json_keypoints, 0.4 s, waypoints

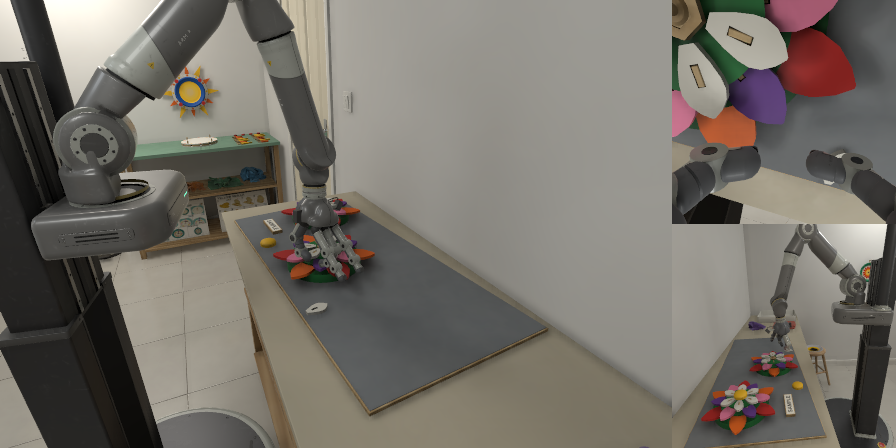R 448 106 83, -6 -10 -99, 59 -80 5, 35, tips 0 -30 158, 30 124 157, 0 28 160, -30 123 159. Base. Camera 362 -762 563, 15 91 -39, 98 -18 -3
{"arm": {"points": [455.5, 118.4, 202.4, 432.0, 128.0, 81.9, 464.4, 83.9, 84.5], "thumb": [0.0, -30.4, 158.0], "index": [30.3, 124.4, 157.0], "middle": [0.0, 27.6, 160.3], "ring": [-30.3, 122.7, 158.9]}, "base": [0.0, 0.0, 0.000]}

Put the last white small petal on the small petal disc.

{"arm": {"points": [467.4, 32.1, 164.4, 430.3, 38.8, 47.1, 450.9, -12.3, 50.7], "thumb": [0.0, -30.7, 158.0], "index": [30.3, 124.5, 156.9], "middle": [0.0, 27.0, 160.3], "ring": [-30.3, 124.9, 156.8]}}
